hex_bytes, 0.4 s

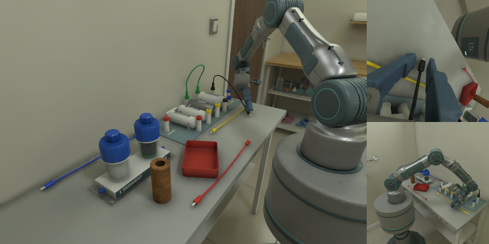R 330 470 1046, 15 81 -57, -25 -53 -81, 27. Base. Camera 508, 0 46 89, 100 0 0

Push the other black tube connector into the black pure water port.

7767DD8357F482D7DDB1F800800800
